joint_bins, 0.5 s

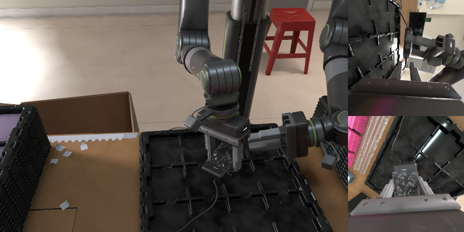R joints 28 7 83 13 -99 54, 586 -213 121, 17 10 -98, -70 -68 -19, 61. L joints 37 -11 40 71 -75 -11, 548 -136 135, -9 -96 -26, -2 -26 97, 20. Torso joints 786. Camera 1065 -353 665, -76 4 -65, 5 100 0

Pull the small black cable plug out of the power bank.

128 128 128 128 128 128 120 140 121 98 133 144 113 47 128
